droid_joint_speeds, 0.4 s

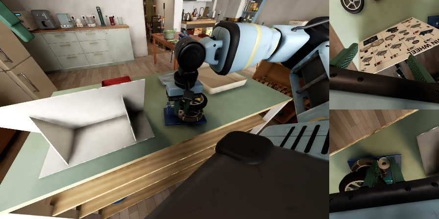R joints -21 119 62 124 108 -85 84, 414 -284 132, -1 0 -100, 43 90 0, 25. L joints 156 -1 -100 26 -59 101 -19, 637 63 391, 19 -22 -96, -77 -64 0, 110. Torso joints 345. Base. Camera 201 -49 431, 59 -43 -68, -59 -81 0

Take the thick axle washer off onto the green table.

[-0.29, 0.07, -0.30, 0.13, -0.43, 0.46, 1.73, 1.00, 0.00, 0.01, 0.00, 0.01, 0.00, -0.01, 0.01, 0.00, 0.001, 0.000, 0.000, 0.000]
